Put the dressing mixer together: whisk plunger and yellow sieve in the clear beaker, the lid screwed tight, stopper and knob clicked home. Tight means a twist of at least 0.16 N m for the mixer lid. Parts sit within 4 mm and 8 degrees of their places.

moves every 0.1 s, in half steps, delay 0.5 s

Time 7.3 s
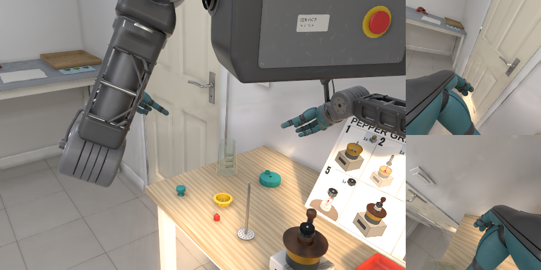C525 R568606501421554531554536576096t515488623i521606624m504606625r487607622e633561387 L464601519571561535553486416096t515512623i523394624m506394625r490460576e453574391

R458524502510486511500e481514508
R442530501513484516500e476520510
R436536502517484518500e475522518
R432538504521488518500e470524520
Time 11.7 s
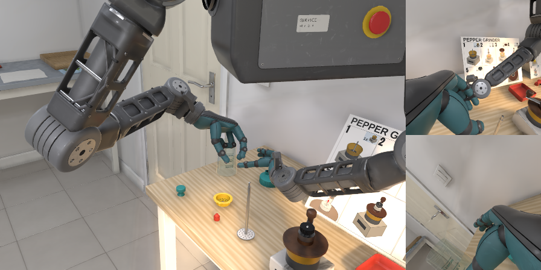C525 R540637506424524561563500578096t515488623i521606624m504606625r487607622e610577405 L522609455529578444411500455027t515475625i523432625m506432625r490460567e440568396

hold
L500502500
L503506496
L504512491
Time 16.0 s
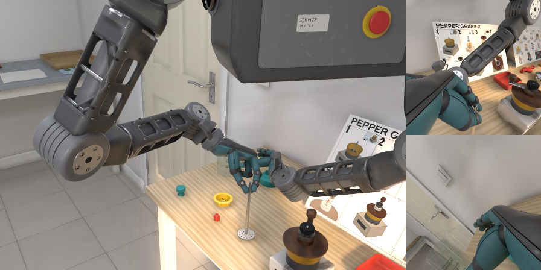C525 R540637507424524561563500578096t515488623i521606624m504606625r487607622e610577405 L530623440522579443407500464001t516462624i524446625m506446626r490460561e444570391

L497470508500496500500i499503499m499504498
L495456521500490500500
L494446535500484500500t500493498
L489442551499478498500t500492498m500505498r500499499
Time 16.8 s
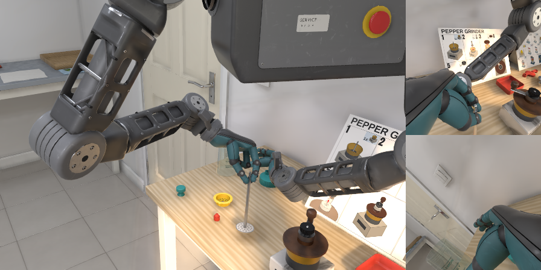C525 R540637506424524561563500578096t515488623i521606624m504606625r487607622e610577405 L530616443525579444409500460001t515462624i523446625m506446625r490458557e443569391

L482454593500464500500
L482458593500464500500
L482460593500466500500e519514535
L482464595500466500500e523516540
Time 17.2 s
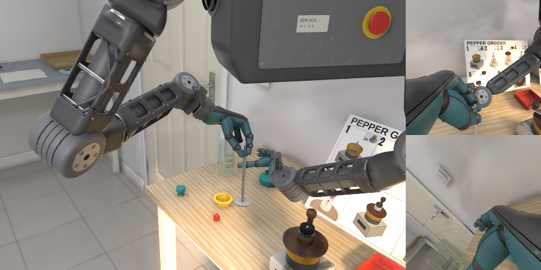C525 R540637506424524561563500578096t515488623i521606624m504606625r487607622e610577405 L527604457536579450419500442001t515461624i523446625m506446625r490457556e442569392

L482466595500466500500
L482470595500466500500
L483472597502466499500
L487478595502466499500
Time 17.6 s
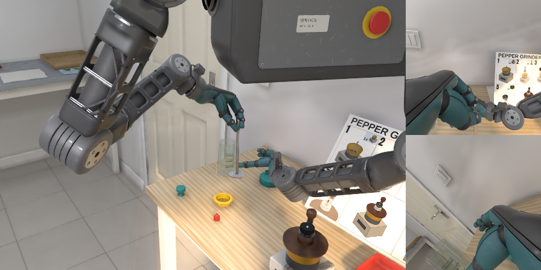C525 R540637506424524561563500578096t515488623i521606624m504606625r487607622e610577405 L524596475546579459433500425001t515462624i523446625m506446625r490457556e444571399

L490486591500466500500
L493498581500470500500
L497508567501476502500
L499516546501482502500
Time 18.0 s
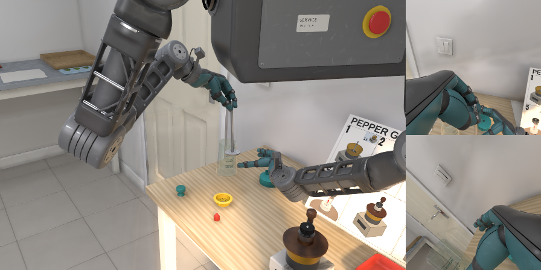C525 R540637506424524561563500578096t515488623i521606624m504606625r487607622e610577405 L520588498555579472456499410001t515461624i523446625m506446625r490457556e448574408

L500518530500488500500
L500516513
L500510504
L500504500501498502500
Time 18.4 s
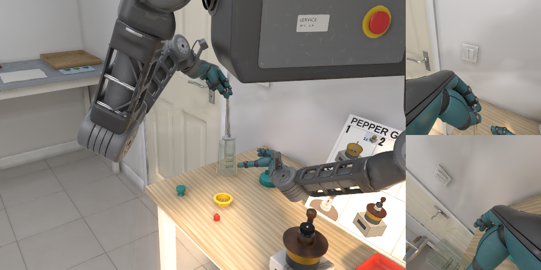C525 R540637507424524561563500578096t515488623i521606624m504606625r487607622e610577405 L519586515560578484475499403001t515462624i523446625m506446625r490457556e453576418

hold
hold
hold
L498508505
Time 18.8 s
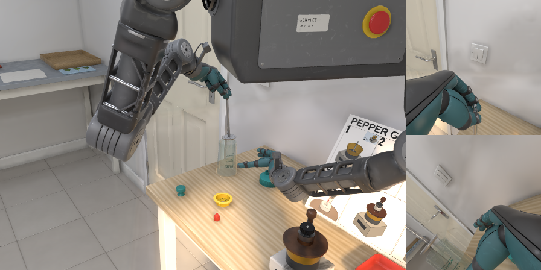C525 R540637507424524561563500578096t515488623i521606624m504606625r487607622e610577405 L519589522561579489484499401001t515462624i523446625m506446625r490457556e456577421

L497514508
L497516508
L498512505
L497510506
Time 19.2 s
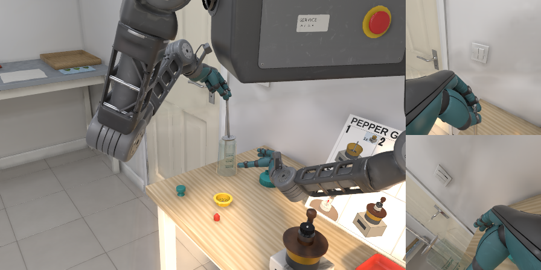C525 R540637507424524561563500578096t515488623i521606624m504606625r487607622e610577405 L519590522560579490485500401001t515462624i523446625m506446625r490457556e457577420

L493506508
L494508506e506502499
L498512501
L504518498
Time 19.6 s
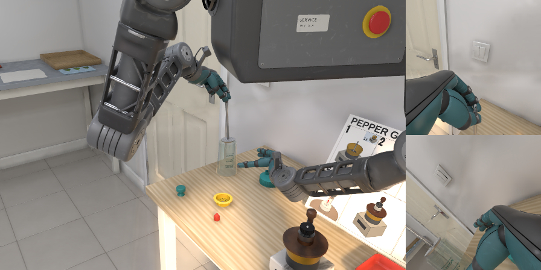C525 R540637507424524561563500578096t515488623i521606624m504606625r487607622e610577405 L518592523560579490484500401001t515462624i523446625m506446625r490457556e457577421

L503518496
L501512497
hold
hold
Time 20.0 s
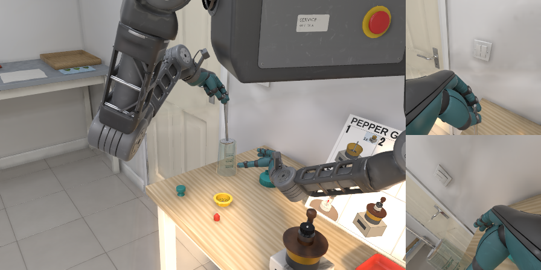C525 R540637507424524561563500578096t515488623i521606624m504606625r487607622e610577405 L517594524560579490484500401001t515462624i523446625m506446625r490457556e457577421

hold
L502506499503500501500
L504516495505500502500
L508530489507500505500
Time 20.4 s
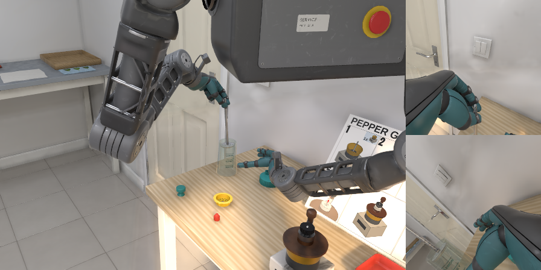C525 R540637506424524561563500578096t515488623i521606624m504606625r487607622e610577405 L518597524560579490484500401001t515462624i523446625m506446625r490457556e458577420

L510542485509500509500
L511552487509500509500
L511558490508500507500
L506562494506500503500
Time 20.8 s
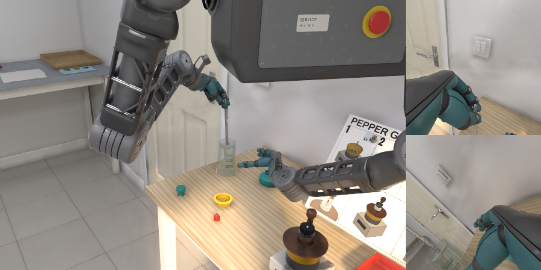C525 R540637507424524561563500578096t515488623i521606624m504606625r487607622e610577405 L518598524560579491484500401001t515462624i523446625m506446625r490457556e458578420

L503560496504500503500
L501550497
L500536500
L500522500
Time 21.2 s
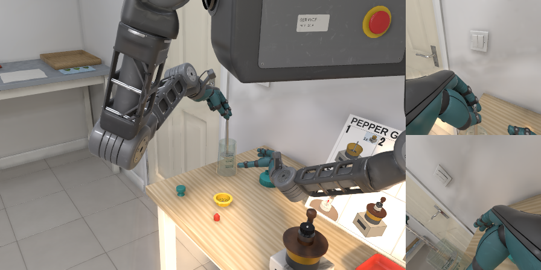C525 R540637506424524561563500578096t515488623i521606624m504606625r487607622e610577405 L520608521556583496484506401001t515461624i523446625m506446625r490457556e460578415

L501510502
hold
hold
hold
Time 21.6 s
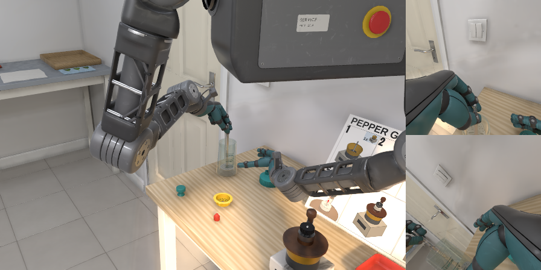C525 R540637506424524561563500578096t515488623i521606624m504606625r487607622e610577405 L520619521554584498484508402001t515461624i523446625m506446625r490457556e461579413

L499502498t499496499i500501500m500503499
Lt500499500i500500501m500501500
Lt500502500i500498500m500498500
Lt500504500i500496500m500496500
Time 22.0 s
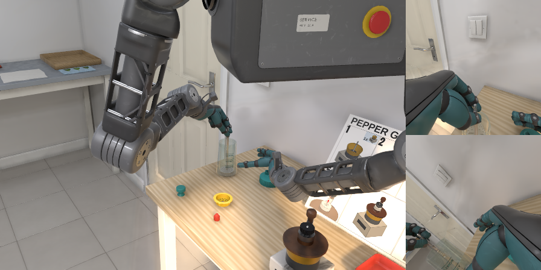C525 R540637507424524561563500578096t515488623i521606624m504606625r487607622e610577405 L521621521554584498484508402001t515462624i523445625m506446625r490457556e461579413

Lt500510499i501488500m500489499r500501502
Li500490500m500490500r500501505
Li500495500r500501505
Lt499502500m500498500r500501505
Lr500501505
Lr500501504
hold
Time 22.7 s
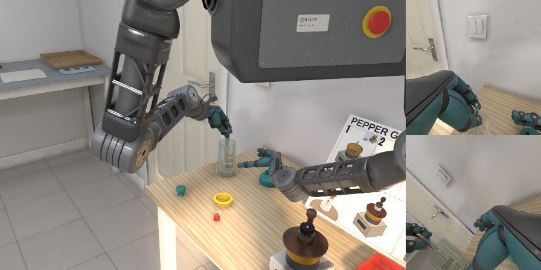C525 R540637507424524561563500578096t515488623i521606624m504606625r487607622e610577405 L520621521554584498484508402011t516466624i524440626m506441625r490457557e461579412

hold
R496500497500506500500 L498496501t500512500i500487499m500488500
R494500494500510500500e485500497 L496492500t500523500i500476499m500476500
R486500487500516500500e479500495 L489484501t500521500i500479500
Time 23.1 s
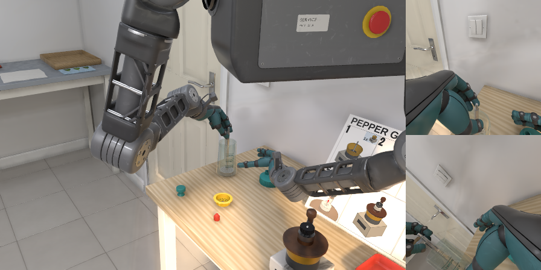C525 R540637507424524561563500578096t515488623i521606624m504606625r487607622e610577405 L520621521554584498484508402022t515472624i524435626m506434625r490459564e461579412

R485498485499522498500e471498497 L484478499m500488500
R483496482500526500500e464498496 L478474496
R482498483500526500500e465498503 L471476488499500498500i500499500
R486500487500520500500e473502505 L473488474498500496500
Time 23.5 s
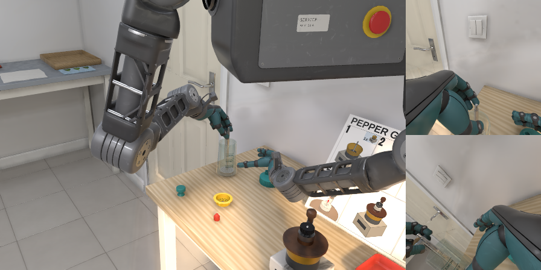C525 R540637507425524562564500577096t515488623i521606624m504606625r487607622e609577404 L521621521554584498484508402027t515475624i524432626m506432625r490459566e461579413

R491498491500514500500e482500505 L473502458498500496500
R495498496 L475526441495500496500
R498500496 L478542428494500494500
L480552420495500491500
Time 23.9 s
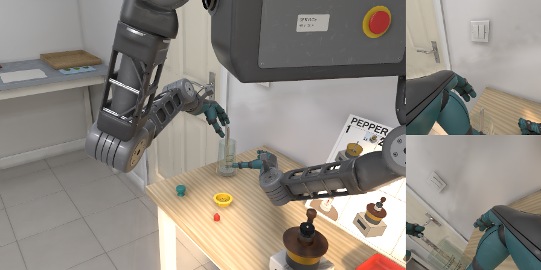C525 R537637504435524572574500567096t515488623i521606624m504606625r487607622e603576404 L517617521554584498484508402069t515495624i524411626m507411625r490459566e459578412

L478556416495500491500
L479558418494502492500
L483560421494502492500e487480446
L489562427494500494500
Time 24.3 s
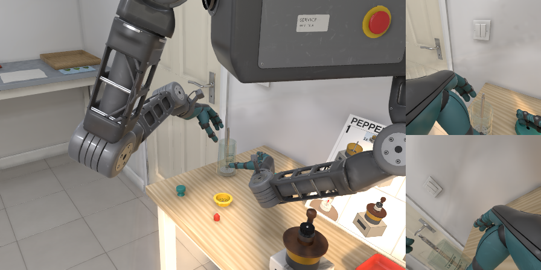C525 R535637502443524579581500559096t515488623i521606624m504606625r487607622e599577404 L511618510557582496484506401070t515496624i524411625m507411625r490459566e454577404

L492562434494500494500
L495558448494500494500
L498550462497500495500
L503536476498500496500
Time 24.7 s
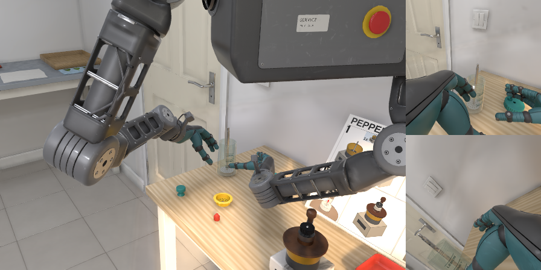C525 R535637502443524579581500559096t515488623i521606624m504606625r487607622e599577404 L508628495561579493484504401070t515496624i524411625m507411625r490459566e449572391

L504524486
L503512496
hold
hold
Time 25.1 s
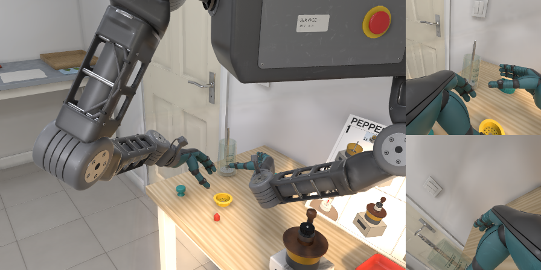C525 R535637502443524579581500559096t515488623i521606624m504606625r487607622e599577404 L506642481565575490484500401070t515496624i524411625m507411625r490459566e448570383

hold
Li500499500m500501500
Lt500504501i498495501m499513496
Lt500510500i495489500m498534482
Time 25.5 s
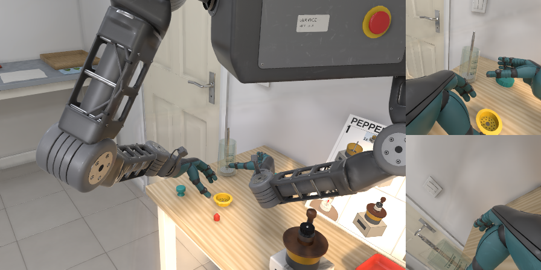C525 R535637502443524579581500559096t515488623i521606624m504606625r487607622e599577404 L507646478566574490484500401070t515496624i524411625m507411625r490459566e450570382

Lt500514499i493487498m499540463
Lt501512498i494490497m501530460
Lm501512472
hold
Lt500501500m500501494
Lm500500496
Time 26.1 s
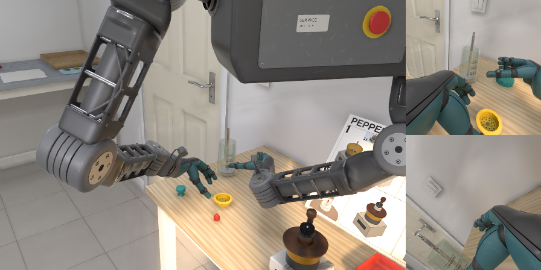C525 R535637502443524579581500559096t515488623i521606624m504606625r487607622e599577404 L507646478566574490484500401070t515498625i523407626m506420623r490459566e450570383

hold
hold
hold
hold
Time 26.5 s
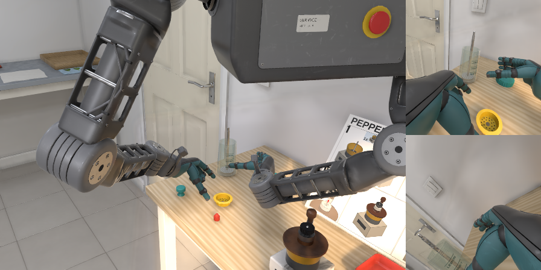C525 R535637502443524579581500559096t515488623i521606624m504606625r487607622e599577404 L506646478566575490484500401071t515512623i516395623m506457578r490459566e450570383

hold
R495502507t500505501i500495501m500495500r500495500 L504504500t500490501i500512502
R489504517e497508524 L511512499t500489501
R478508532t500505501i500494501m500495500r500495500e494514544 L520520499t500486501i500510502
R471512540t500503501i500499500m500499500r500496500e489518556 L526526498t500495500i500507500
R469512544t500508501i500496500m500499500e484516560 L528530497t500495500
R470512541t500501500i500501500e484512560 L527528495t500495500i500505500m500500499
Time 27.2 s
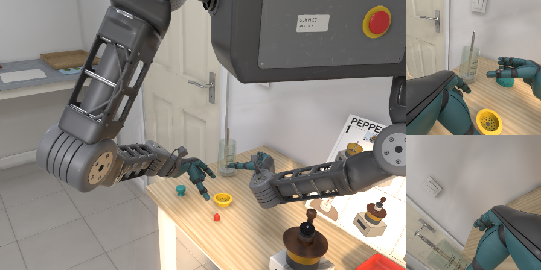C525 R535637502443524579581500559096t515488623i521606624m504606625r487607622e599577404 L506646478566575490484500401071t515512623i516394623m506457575r490459566e450570383

R473512539t500506501i500497501m500498500e483508559 L523524497t500499500i500501500
R473512535t500497499i500501500m500498500e483508554 L519520497t499500500i500499500m501500500
R476510531m500498500e484506551 L512514498t500501500
R479510529i500501499e487502548 L505508497i499499500
